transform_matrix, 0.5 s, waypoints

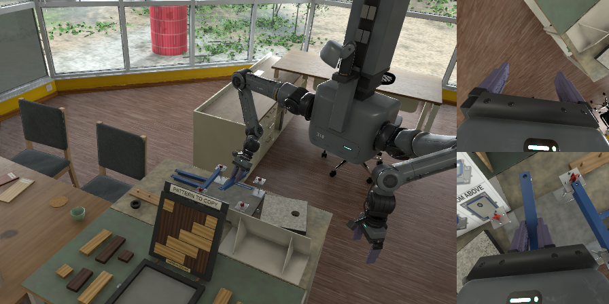R 218 -446 198, 59 2 -81, 4 -100 0, 22. L 430 345 472, 0 0 -100, -60 -80 0, 94. Base. Camera 1409 590 1413, -62 -56 -55, -70 71 5
right matrix: 0.809 0.037 0.587 0.218 0.032 -0.999 0.019 -0.446 0.588 0.003 -0.809 0.198; gripper: 0.022
left matrix: 0.799 -0.601 0.002 0.430 -0.601 -0.799 -0.003 0.345 0.003 0.001 -1.000 0.472; gripper: 0.094
base: 0.000 0.000 0.000

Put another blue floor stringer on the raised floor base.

right matrix: 0.780 0.260 0.570 0.169 0.211 -0.966 0.152 -0.389 0.589 0.002 -0.808 0.171; gripper: 0.000
left matrix: 0.799 -0.601 0.001 0.429 -0.601 -0.799 -0.001 0.346 0.001 0.000 -1.000 0.472
